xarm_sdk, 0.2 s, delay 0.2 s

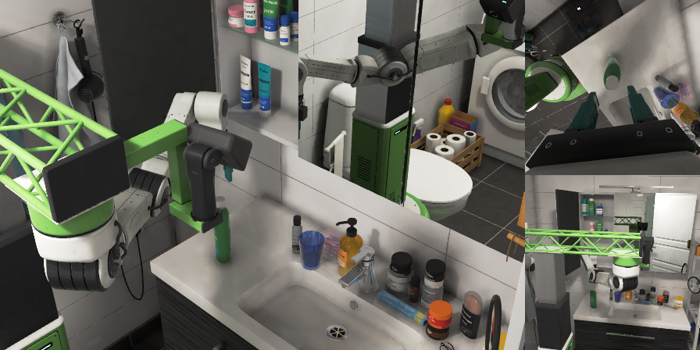R 3 604 268, -1 2 -100, 31 95 2, 52. Camera 1279 -477 1344, -60 59 -54, 71 70 -2
arm.set_servo_cartesian([3.3, 603.6, 267.8, 179.1, -0.6, 162.1])
arm.set_gripper_position(466)

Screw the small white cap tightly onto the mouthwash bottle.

arm.set_servo_cartesian([4.2, 603.4, 273.5, 179.2, -0.5, 162.1])
